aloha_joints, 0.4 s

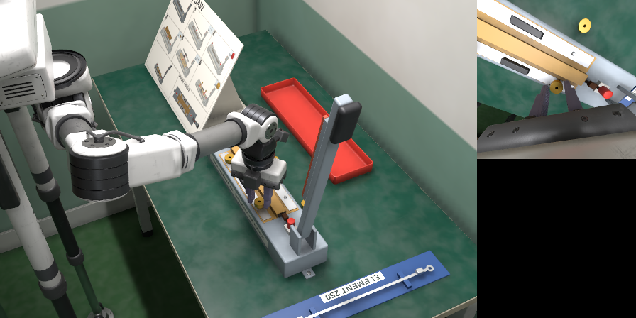R joints 85 110 -100 122 -78 71 164, 612 -177 90, 1 0 -100, 76 -65 0, 29. Torso joints 575. Base. Camera 359 -1028 1055, 17 71 -69, 96 -27 -3
[1.482, 1.926, -1.754, 2.131, -1.357, 1.231, 2.860, 0.26, 0.575, 0.000, 0.000, 0.000]

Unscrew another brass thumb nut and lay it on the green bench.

[1.480, 1.931, -1.757, 2.130, -1.353, 1.225, 2.921, 0.16, 0.575, 0.000, 0.000, 0.000]
